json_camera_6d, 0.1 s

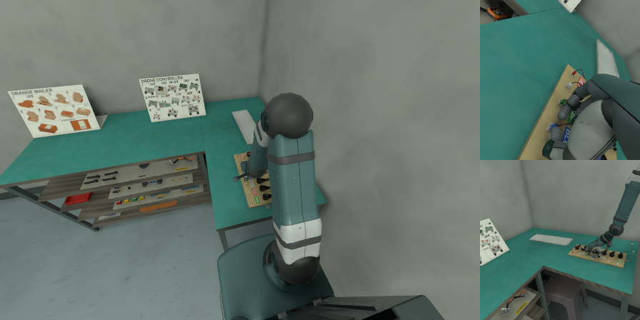R 24 88 887, -3 64 77, -19 -76 62, 6, tips 18 32 106, 18 62 108, 7 44 70. Base. Head -14 49. Camera 746, 0 -66 -75
{"arm": {"position": [0.024, 0.088, 0.887], "rotation": [-0.982, 0.128, -0.141, -0.189, -0.758, 0.625], "gripper": 0.006, "thumb": [0.018, 0.032, 0.106], "index": [0.018, 0.062, 0.108], "middle": [0.007, 0.044, 0.070]}, "base": [0.000, 0.000, 0.000], "head": [-0.251, 0.855]}

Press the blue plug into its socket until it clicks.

{"arm": {"position": [0.024, 0.088, 0.888], "rotation": [-0.982, 0.128, -0.140, -0.188, -0.757, 0.625], "gripper": 0.006, "thumb": [0.018, 0.032, 0.106], "index": [0.018, 0.062, 0.108], "middle": [0.006, 0.044, 0.073]}, "base": [0.000, 0.000, 0.000], "head": [-0.252, 0.855]}
